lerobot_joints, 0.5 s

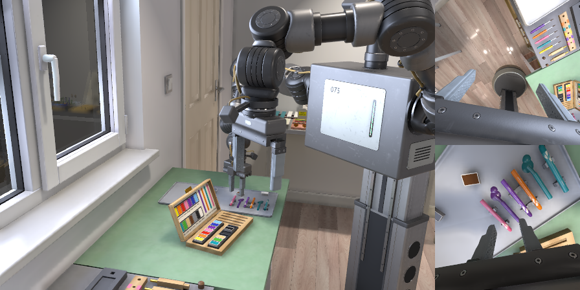R joints 51 98 -112 125 -32 -26 85, 147 -526 70, 0 0 -100, -28 96 0, 41. L joints 129 10 -128 75 -72 44 149, 598 178 457, 0 0 -100, 0 -100 0, 110. Torso joints 807. Base. Camera 1090 808 756, -51 -81 -29, -85 53 2
{"right_j1.pos": 51.1, "right_j2.pos": 98.1, "right_j3.pos": -112.4, "right_j4.pos": 125.3, "right_j5.pos": -32.2, "right_j6.pos": -25.6, "right_j7.pos": 85.1, "right_grip.pos": 37, "left_j1.pos": 128.6, "left_j2.pos": 10.1, "left_j3.pos": -128.1, "left_j4.pos": 75.2, "left_j5.pos": -71.7, "left_j6.pos": 44.1, "left_j7.pos": 149.2, "left_grip.pos": 100, "t1.pos": 807.0, "forward.pos": 0.0, "left.pos": 0.0, "turn_left.pos": 0.0}

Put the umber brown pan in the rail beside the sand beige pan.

{"right_j1.pos": 49.1, "right_j2.pos": 103.3, "right_j3.pos": -124.1, "right_j4.pos": 113.3, "right_j5.pos": -15.9, "right_j6.pos": -13.8, "right_j7.pos": 74.4, "right_grip.pos": 37, "left_j1.pos": 128.5, "left_j2.pos": 10.0, "left_j3.pos": -128.1, "left_j4.pos": 75.0, "left_j5.pos": -71.7, "left_j6.pos": 44.1, "left_j7.pos": 149.2, "left_grip.pos": 100, "t1.pos": 807.4, "forward.pos": 0.0, "left.pos": -0.1, "turn_left.pos": 0.0}
